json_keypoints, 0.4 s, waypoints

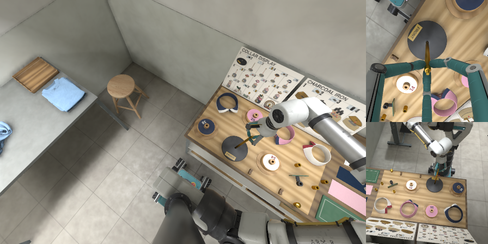R 426 -128 288, 0 0 -100, 99 13 0, 8, tips 0 -9 200, 10 6 200, -9 5 199. Base. Camera 62 26 1037, 29 21 -93, 58 -82 0
{"arm": {"points": [426.0, -128.4, 408.4, 412.5, -130.3, 288.4, 439.9, -126.6, 288.4], "thumb": [0.0, -9.0, 199.6], "index": [9.5, 5.5, 199.6], "middle": [-9.3, 5.3, 199.3]}, "base": [0.0, 0.0, 0.000]}

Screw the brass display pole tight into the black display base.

{"arm": {"points": [426.3, -127.8, 408.5, 419.3, -121.6, 288.4, 433.7, -135.5, 288.5], "thumb": [0.0, -4.2, 198.4], "index": [2.6, 1.8, 197.6], "middle": [-3.3, 2.3, 197.3]}, "base": [0.0, 0.1, 0.000]}
